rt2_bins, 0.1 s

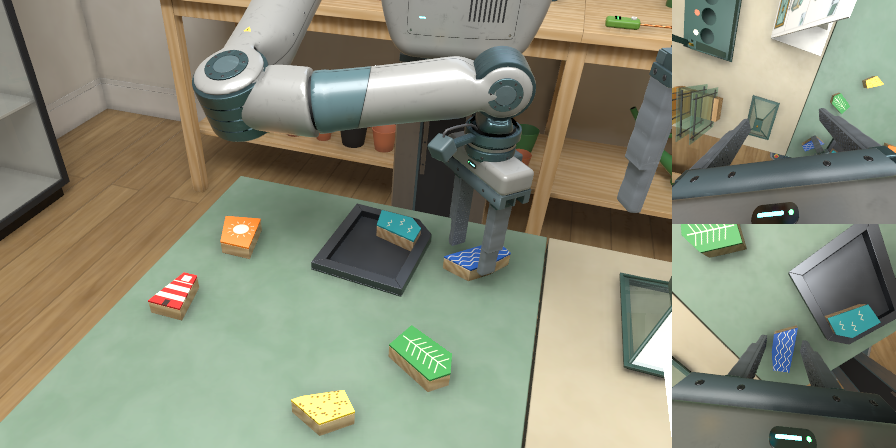R 479 52 39, 0 0 -100, -82 -57 0, 63. L 669 228 285, 0 0 -100, 29 -96 0, 128. Camera 1161 -12 564, -79 -16 -59, -20 98 0

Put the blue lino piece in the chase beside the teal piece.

0 128 128 127 128 128 128 129 128 128 128 128 128 128 0
